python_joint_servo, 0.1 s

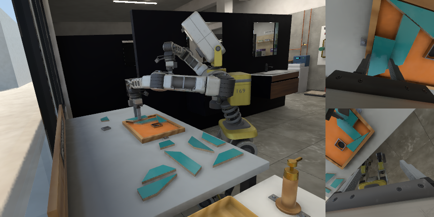R joints 139 47 -100 119 -49 97 -108, 300 -160 244, 0 0 -100, 0 -100 0, 110. L joints 98 -4 -104 53 106 -84 -93, 523 -42 44, 0 0 -100, -53 85 0, 49. Torso joints 369. Base. Camera 245 1093 386, 10 -96 -25, -99 -8 -8
right.servo_j([2.421, 0.814, -1.746, 2.074, -0.848, 1.693, -1.888])
right.gripper.move(0.110)
left.servo_j([1.714, -0.067, -1.813, 0.926, 1.842, -1.459, -1.624])
left.gripper.move(0.049)
torso.move(0.369)
base.move(0.000, 0.000, 0.000)

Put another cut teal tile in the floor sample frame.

left.servo_j([1.707, -0.067, -1.815, 0.927, 1.836, -1.453, -1.619])
left.gripper.move(0.040)
